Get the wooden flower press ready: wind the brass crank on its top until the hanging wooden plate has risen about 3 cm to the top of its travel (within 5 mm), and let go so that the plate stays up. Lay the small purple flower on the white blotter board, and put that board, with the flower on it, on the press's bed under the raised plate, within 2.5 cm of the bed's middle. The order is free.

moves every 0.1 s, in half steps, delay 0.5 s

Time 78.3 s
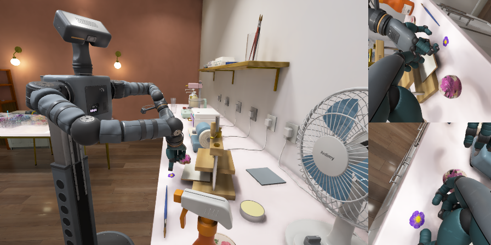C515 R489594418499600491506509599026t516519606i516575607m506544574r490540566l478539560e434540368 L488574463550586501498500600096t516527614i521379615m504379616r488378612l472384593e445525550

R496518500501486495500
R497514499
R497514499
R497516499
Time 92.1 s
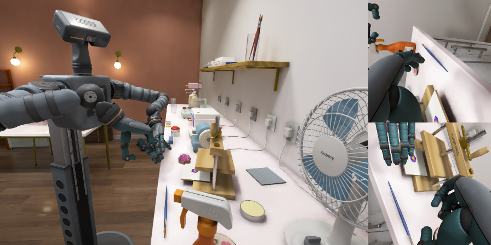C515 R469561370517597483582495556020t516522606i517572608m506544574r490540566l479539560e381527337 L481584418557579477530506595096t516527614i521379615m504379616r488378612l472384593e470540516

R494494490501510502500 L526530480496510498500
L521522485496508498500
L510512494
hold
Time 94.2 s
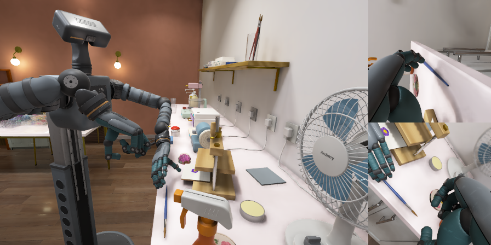C515 R464556357504599486596500528020t516522606i517572608m506544574r490540566l479539560e378525337 L490596400556574464545508589096t516527614i521379615m504379616r488378612l472384593e472543502

L516498500
L513498499500500500500
L514498501
L514498501
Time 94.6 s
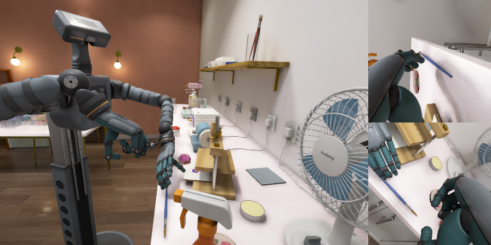C515 R464556357504599486596500528020t516522606i517572608m506544574r490540566l479539560e378525337 L495596400556574464545508589096t516527614i521379615m504379616r488378612l472384593e473539500

L514498501
L513498499
L514498501
L513500499
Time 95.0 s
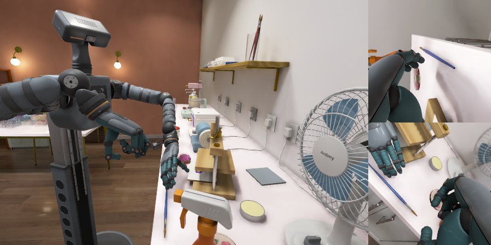C515 R464556357504599486596500528020t516522606i517572608m506544574r490540566l479539560e378525337 L499595399556574464545508589096t516527614i521379615m504379616r488378612l472384593e475534497

L513500499
L514500501
L514498501
L513498502
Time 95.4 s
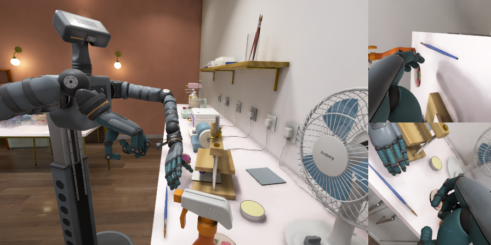C515 R464556357504599486596500528020t516522606i517572608m506544574r490540566l479539560e378525337 L503595398556574464545508589096t516527614i521379615m504379616r488378612l472384593e475531495

L508498502
L486498504
L457498507
L443492517502498503500
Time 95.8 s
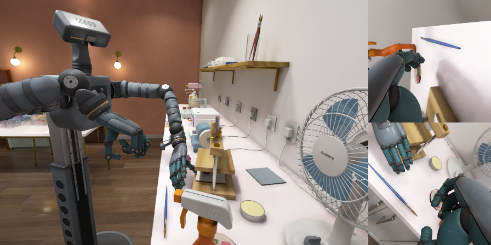C515 R464556357504599486596500528020t516522606i517572608m506544574r490540566l479539560e378525337 L507595398556574464545508589096t515527614i521379615m504379616r488378612l472384593e476524489

L434474534505496509500
L431456545506494515500
L447444557509490523500
L465444558511490526500
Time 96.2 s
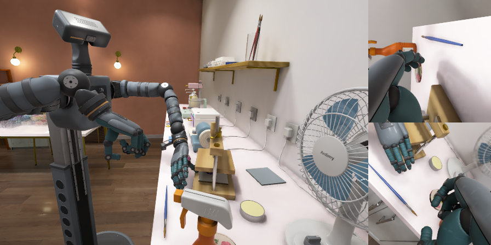C515 R464556357504599486596500528020t516522606i517572608m506544574r490540566l479539560e378525337 L506595397556575464545508589096t515527614i521379615m504379616r487378612l472384593e476522487

L475456548510492524500
L483470531507494517500
L490486515
hold
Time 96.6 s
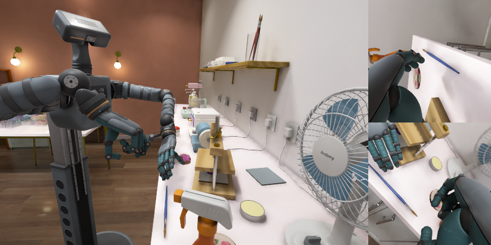C515 R464556357504599486596500528020t516522606i517572608m506544574r490540566l479539560e378525337 L492587407549582471540508591096t515527614i521379615m504379616r488378612l472384593e474529506

hold
hold
hold
L498500504
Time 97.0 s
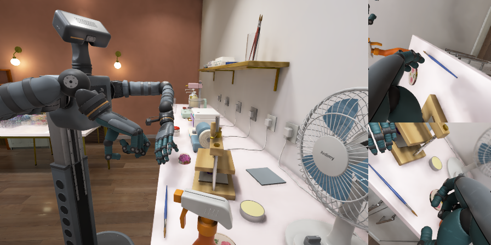C515 R464556357504599486596500528020t516522606i517572608m506544574r490540566l479539560e378525337 L488580415540589477535508593096t515527614i521379615m504379616r488378612l472384593e473521511

L499500505
hold
hold
hold
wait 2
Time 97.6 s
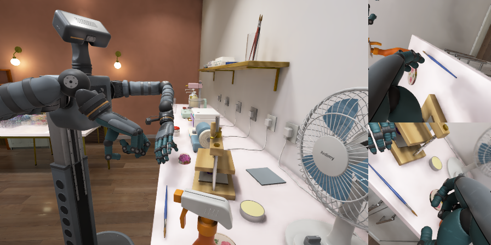C515 R464556357504599486596500528020t516522606i517572608m506544574r490540566l479539560e378525337 L488580415540589478535508593096t515527614i521379615m504379616r488378612l472384593e473521511

hold
hold
hold
hold
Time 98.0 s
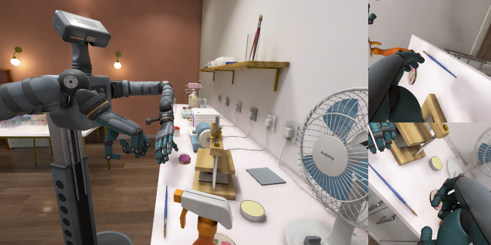C515 R464556357504599486596500528020t516522606i517572608m506544574r490540566l479539560e378525337 L488580415540589478535508593096t515527614i521379615m504379616r488378612l472384593e473521511

hold
hold
hold
hold
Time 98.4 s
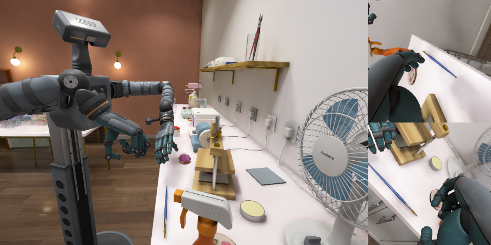C515 R464556357504599486596500528020t516522606i517572608m506544574r490540566l479539560e378525337 L488580415540589478535508593096t515527614i521379615m504379616r488378612l472384593e473521511

done
